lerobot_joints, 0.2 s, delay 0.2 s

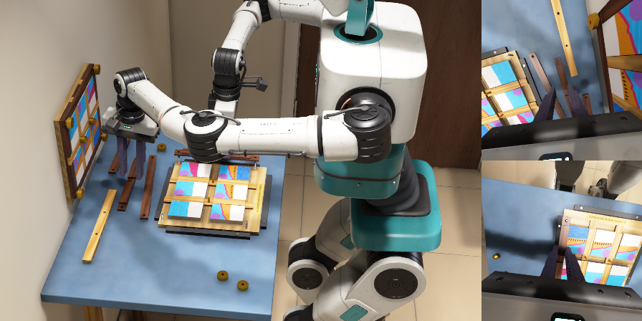R joints 77 37 -90 120 -103 89 -97, 358 -115 64, 0 0 -100, -1 100 0, 19. L joints 81 -1 -88 50 -101 83 133, 579 -2 61, 7 -1 -100, 99 -13 7, 31. Torso joints 308. Base. Camera 174 1424 1207, 8 -79 -60, -99 -11 1
{"right_j1.pos": 77.0, "right_j2.pos": 36.9, "right_j3.pos": -89.7, "right_j4.pos": 120.2, "right_j5.pos": -102.8, "right_j6.pos": 88.6, "right_j7.pos": -97.0, "right_grip.pos": 15, "left_j1.pos": 80.7, "left_j2.pos": -0.7, "left_j3.pos": -87.6, "left_j4.pos": 49.6, "left_j5.pos": -101.4, "left_j6.pos": 83.1, "left_j7.pos": 132.9, "left_grip.pos": 24, "t1.pos": 308.0, "forward.pos": 0.0, "left.pos": 0.0, "turn_left.pos": 0.0}

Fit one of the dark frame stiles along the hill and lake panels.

{"right_j1.pos": 77.0, "right_j2.pos": 36.9, "right_j3.pos": -89.7, "right_j4.pos": 120.2, "right_j5.pos": -102.8, "right_j6.pos": 88.6, "right_j7.pos": -97.1, "right_grip.pos": 7, "left_j1.pos": 80.7, "left_j2.pos": -3.7, "left_j3.pos": -87.6, "left_j4.pos": 43.8, "left_j5.pos": -102.2, "left_j6.pos": 82.2, "left_j7.pos": 137.6, "left_grip.pos": 24, "t1.pos": 308.0, "forward.pos": 0.0, "left.pos": 0.0, "turn_left.pos": 0.0}
